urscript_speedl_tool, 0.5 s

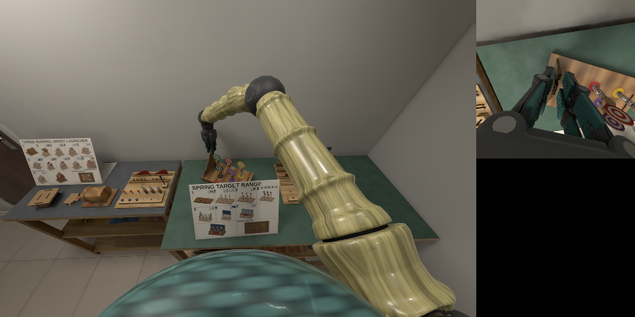R -173 691 767, 1 100 0, 92 -1 -38, 16. Base. Camera 1664, 0 71 70, 100 0 0

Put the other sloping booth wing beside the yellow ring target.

speedl(in_tool([0.047, 0.132, -0.129, 0.00, 0.00, 0.27]), a=5)
rq_move(219)
set_base([0.000, 0.000, -0.002])
